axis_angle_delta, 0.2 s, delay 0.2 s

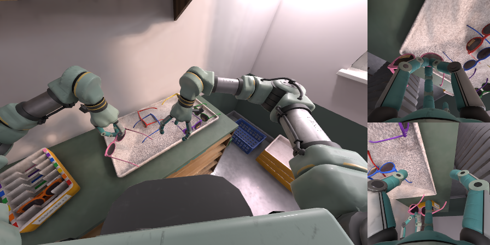R 441 0 158, -10 32 -94, -96 20 17, 96, tips 0 -56 147, 48 28 147, -49 28 147. L 441 247 170, 0 0 -100, 99 11 0, 1, tips 0 7 145, 7 -2 145, -10 -6 146. Base. Camera 104 -7 598, 65 -7 -76, -10 -99 0

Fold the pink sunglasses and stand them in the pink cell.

right position: -0.1 0.0 0.0; gripper: 9.6; thumb: 0.0 0.0 0.0; index: 0.0 0.0 0.0; middle: 0.1 0.1 0.0
left position: -2.6 -2.3 0.1; rotation: 0.00 0.00 1.00 46.1; gripper: 0.2; thumb: 0.0 -1.3 -0.7; index: -1.7 0.8 -1.2; middle: 1.9 1.1 -1.2
base: 0.0 0.0 0.0
